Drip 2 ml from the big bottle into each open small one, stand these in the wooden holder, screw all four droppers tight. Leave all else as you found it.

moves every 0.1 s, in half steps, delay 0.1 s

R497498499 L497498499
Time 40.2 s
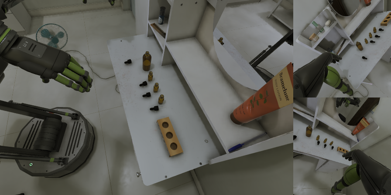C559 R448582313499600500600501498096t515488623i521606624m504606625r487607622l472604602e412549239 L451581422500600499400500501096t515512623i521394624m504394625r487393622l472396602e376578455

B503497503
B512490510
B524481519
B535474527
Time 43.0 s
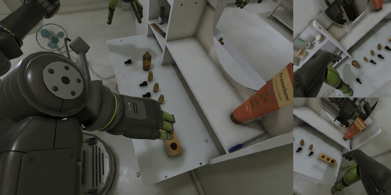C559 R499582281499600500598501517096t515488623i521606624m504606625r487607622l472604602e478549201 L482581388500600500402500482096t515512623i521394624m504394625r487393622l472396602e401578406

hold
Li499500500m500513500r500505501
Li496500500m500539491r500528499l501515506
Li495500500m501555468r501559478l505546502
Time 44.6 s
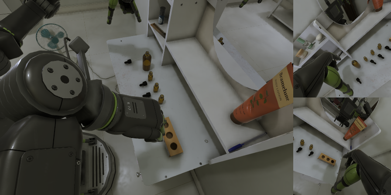C559 R499582281499600500598501517071t515488623i516604624m506544580r490540577l478539580e478549201 L482581388501600499402500482072t515512623i516395624m506456574r490460566l479461560e401578406

Rl501500480
Rm500500498
R498502501503500501500t500509501i500491501r500500499l501500497 L499500496502504499500t500491501i499514501
R499512504507498502500t500512502i500489502 L495508497508510497500t500488501i499517501
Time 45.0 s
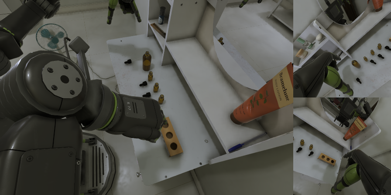C559 R499582281499600501598501517068t515490624i515602625m506544574r490540566l479539560e478549201 L482581388501600500401501483067t515510624i515399625m506456574r490460566l479461560e401578406

R501524510511494502500t500514501i500486501 L491518499513518494500t500486501i500514501
R501538516516492505500t500512500i500487500 L487528498518530492500t500488500i500513500
R501546521522492507500t500510500i500489500 L485534499520536489500t500487500i500513500
R501548523523492507500t500511500i500489500 L483536499521538488500t500488500i500511500
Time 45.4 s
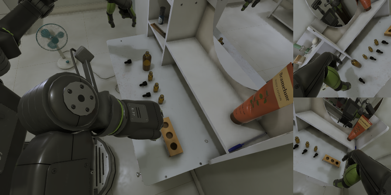C559 R500589285496599510598502522044t515506625i515586625m506544574r490540566l479539560e479554199 L480587389506599510400506500042t515494624i515418625m506456574r490460566l479461560e394579407

R501548523523492507500t500511500i500488500 L483536499523538488500t500489500i500512500
R501548523523490507500t500510500i500488500 L483538499521538488500t500490500i500505500
R501550523523490507500t500509500i500495500 L484538501522538490500t500491500i500506500
R503550522523492507500t500499500i500498500 L484536501522538490500t500501500
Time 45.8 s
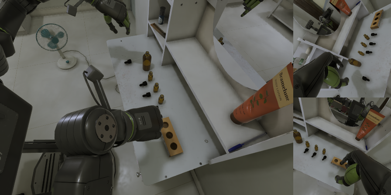C559 R500599291489596526596503529025t515518625i515572626m506544574r490540566l479539560e481565196 L477595390519595524405512530022t515480624i515429625m506456574r490460566l479461560e379576407

R503550522523492507500t501507498i501488497m500500499r500500499l500500499 L484538501521538488500t500493498i501513497m500500499r500500498l500500498
R503548522522490507500t500502499i500497499m500499500r499500500l500501500 L484538501521538488500t500498500i500502500m499500500r501500500l500500499
R501548523522490507500t501513498i501490498m500500499r500500499l500500499 L484538501523538488500t500489498i501509498m500500499r500500499l500500499
R501550523523492507500t499499500i499503501m500500501r500500501l500500501 L484538501523538488500t500501501i500495501m500500501r500500501l500500501
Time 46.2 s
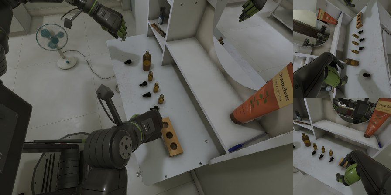C559 R501612298480588542593503537014t516525624i516565624m506543574r490540565l479539559e480580192 L474605391537587533421511561012t515474624i516437625m506456573r490460565l478461559e365569404

R503550522523492507500t500509498i500492498m500500499r500500499l500500499 L484538501521538488500t500500501
R503550522524492509500t499496501i499506501m500500501r500500501l500500501 L484538503522540490500t500502501
R506548523523492507500 L487540505522536490500
R509548520519494506500 L493544504518530492500i499499500
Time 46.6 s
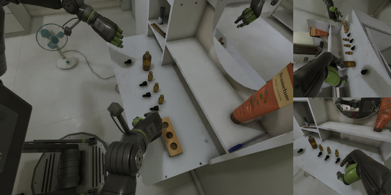C559 R501623304472579555590501543014t515526624i515567625m506543574r490540566l478539560e479592191 L472614392553578534442504581014t515474624i516433625m506456574r490460566l478461560e360567402

R512548517514496504500 L501552502515522493500
R521544512507498502500 L510560503507512496500
R524538509 L516564503
R521530506 L518566504
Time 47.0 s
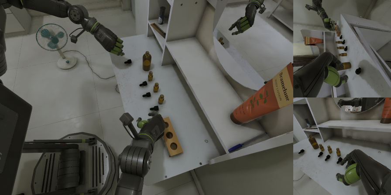C559 R505633307469574559589501545017t515524624i515569625m506543574r490540566l478539560e478599194 L474627394559574533451501587014t515474624i515433625m506456574r490460566l478461560e364570404

R513520502 L516560503
L511546501
L506530500
R499496498 L502512499
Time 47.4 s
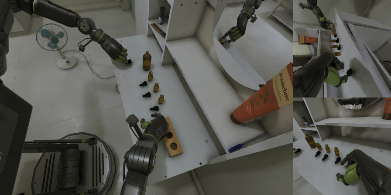C559 R507636308470574559589501545017t515524624i515569625m506543574r490540566l478539560e478600195 L477638395559574533451501587014t515474624i515433625m506456574r490460566l478461560e369573406

hold
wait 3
L499496496
R497496497 L499494496
hold
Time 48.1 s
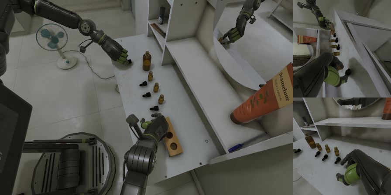C559 R507636308470574559589501545017t515524624i515569625m506543574r490540566l478539560e478600195 L477638394559574533451501587014t515474624i515433625m506456574r490460566l478461560e369573406

hold
hold
L499502498
L501508497
L502516499
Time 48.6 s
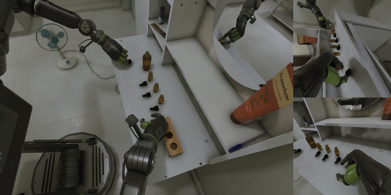C559 R507635307470574560589500545017t515524624i515569625m506543574r490540566l478539560e478600195 L477638394559574533451501587014t515474624i515433625m506456574r490460566l478461560e370574406

L502520499
L502518499500502500500
L501512497
L499504498
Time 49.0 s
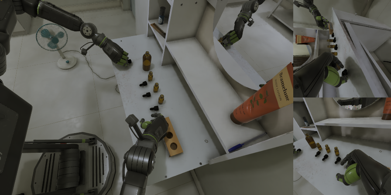C559 R507636307470574559589501545017t515524624i515569625m506543574r490540566l478539560e478600195 L478643395559574532451501587014t515474624i515433625m506456574r490460566l478461560e371575406

hold
hold
Lt500495500i500504500
hold
Lt500495500i500504500
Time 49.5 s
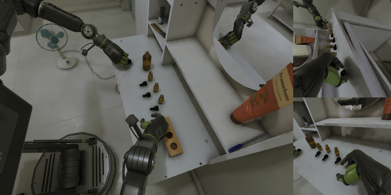C559 R507636307470574559589501545017t515524624i515569625m506543574r490540566l478539560e478600195 L477644395559574532451500587011t515472624i515435625m506456574r490460566l478461560e371575406

Lt500496500i501504500
Lt500496500i501504500
Lt500496500i501504500
Lt500495500i500504500
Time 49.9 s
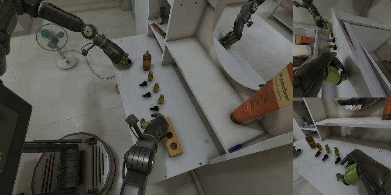C559 R507636307470574559589501545017t515524624i515569625m506543574r490540566l478539560e478600195 L477643395559574532451501587003t515466624i516440625m506456574r490460566l478461560e371575406

Lt500495500i500504500
Lt500499499i500501499
Li500500499m500500499r500500499l501500499
Lm500500498
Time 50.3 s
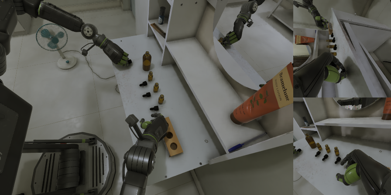C559 R507636307470574559589501545017t515524624i515569625m506543574r490540566l478539560e478600195 L477643395559574533451501587000t515464625i516442625m506456574r490460566l478461560e371575406

hold
L499496498r500500499
L502490499
L502482499l500499499
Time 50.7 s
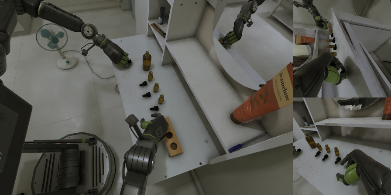C559 R507636307470574559589501545017t515524624i515569625m506543574r490540566l478539560e478600195 L477643395559574532451501587001t515465624i516441625m506456573r490460565l479461559e371575406

L503474501502500499500
L504468501
L507464502
L507464502
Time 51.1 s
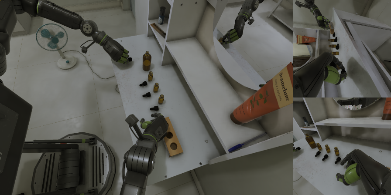C559 R507636307470574559589501545017t515524624i515569625m506543574r490540566l478539560e478600195 L479639395559573533451500587001t515465624i516441625m506456573r490460565l479460558e371574406

L505470503
L502478499502500499500
L501488497
hold
